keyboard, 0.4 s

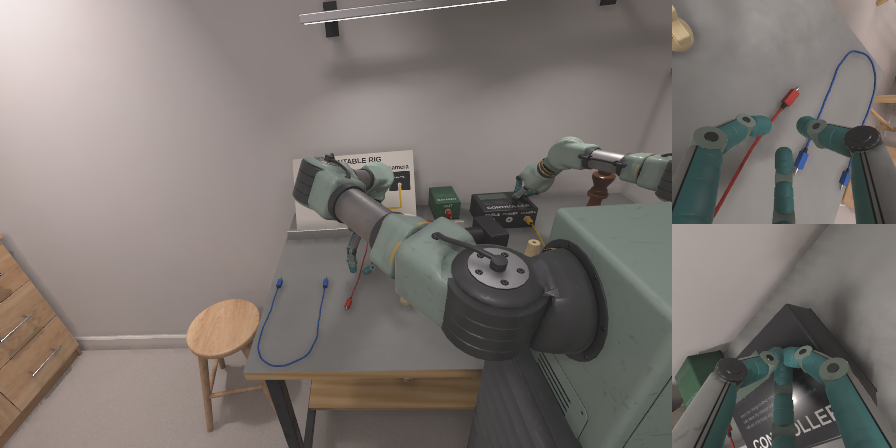R 562 544 997, -12 79 60, 15 61 -78, 0, tips 0 -6 147, 5 2 146, -5 2 146. L 1 550 683, -29 81 -50, -42 -58 -70, 28, tips 0 22 147, 19 -11 147, -19 -11 146. Base. Camera 629, -5 51 86, 99 10 0

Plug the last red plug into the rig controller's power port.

R> z33 L> a12 f16 s14 q5 x1
